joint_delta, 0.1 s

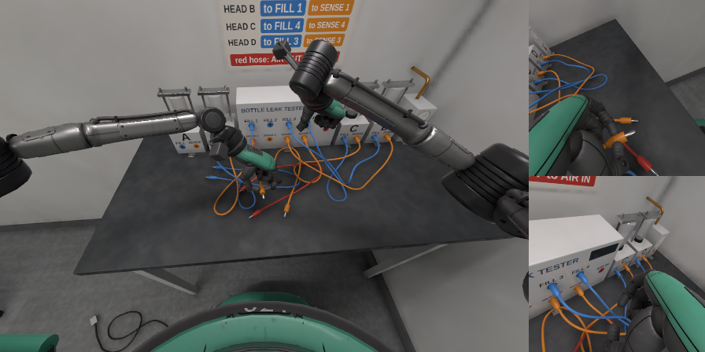R joints 70 32 -62 109 31 -115 112, 528 -125 1049, 22 14 -97, 57 -83 1, 14, tips 18 27 106, 17 67 108, 6 44 74, -10 40 66, -22 39 59. L joints 86 41 -95 103 110 -54 -24, 384 6 944, -29 -1 -96, -16 99 3, 2, tips 18 -35 106, 18 -58 108, 6 -45 61, -10 -44 55, -22 -42 50. Torso joints 301. Base. Head 0 47. Camera 109 0 1350, 63 0 -78, 0 -100 0

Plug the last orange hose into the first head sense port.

R500500500500500500500501t500499500i500500500m500500500r500500500l500501500 L558568471566444546688498t502484490i504517488m500500501r500501501l501500501 B500500500
